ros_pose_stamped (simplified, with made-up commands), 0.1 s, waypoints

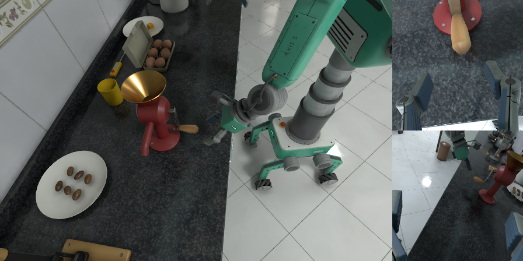R 465 -112 260, 8 95 -29, 99 -3 16, 116. L 577 304 89, 65 -14 -74, -20 -98 1, 68. Camera 595 670 638, 3 -56 -83, -99 6 -8
right_pose: {position: {x: 0.4647, y: -0.1116, z: 0.2602}, orientation: {x: -0.544, y: -0.592, z: -0.468, w: 0.366}}
right_gripper: {position: 0.1160}
left_pose: {position: {x: 0.5768, y: 0.3042, z: 0.0892}, orientation: {x: 0.930, y: -0.090, z: 0.355, w: 0.042}}
left_gripper: {position: 0.0677}

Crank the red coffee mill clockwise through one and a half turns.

right_pose: {position: {x: 0.4650, y: -0.1120, z: 0.2599}, orientation: {x: -0.544, y: -0.593, z: -0.468, w: 0.365}}
left_pose: {position: {x: 0.6082, y: 0.2847, z: 0.0699}, orientation: {x: 0.931, y: -0.092, z: 0.352, w: 0.044}}
